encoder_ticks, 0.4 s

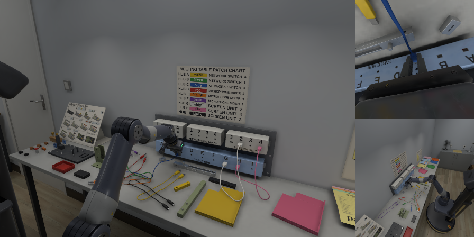R joints -3 46 58 -3 42 5, 743 34 71, 56 0 -83, 0 100 0, 15. Torso joints 337. Base. Camera -263 -494 640, 85 44 -29, 46 -89 -1
2008,2568,2712,2011,2525,2111,15,337,0,0,2048

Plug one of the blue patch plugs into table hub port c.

2010,2587,2684,2012,2535,2108,0,337,0,0,2048
